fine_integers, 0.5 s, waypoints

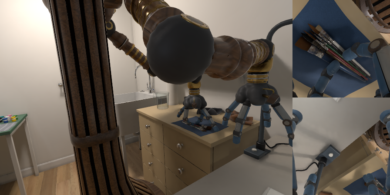R 369 -525 247, 0 0 -100, 0 100 0, 195, tips 0 -110 179, 109 0 179, 0 109 179, -110 0 179. L 419 -199 162, 0 0 -100, -100 5 0, 16, tips 0 18 163, 146 0 158, 0 -18 163, -146 0 157. Base. Camera -218 -781 494, 48 86 -18, 86 -50 -7
36898,-52450,24665,-7,-31396,-33,19540,0,-10970,17888,10937,2,17900,0,10939,17899,-10994,29,17881,41866,-19872,16248,21613,-22745,23,1562,0,1754,16300,14562,13,15776,-18,-1768,16289,-14562,-12,15749,0,0,0

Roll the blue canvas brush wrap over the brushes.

36900,-52460,24657,-19,-31404,-11,19540,0,-10956,17894,10935,2,17900,0,10935,17900,-10992,41,17881,41673,-19397,20458,21613,-22745,21,1555,0,1746,16305,14599,14,15743,-18,-1772,16215,-14505,-13,15789,0,0,0
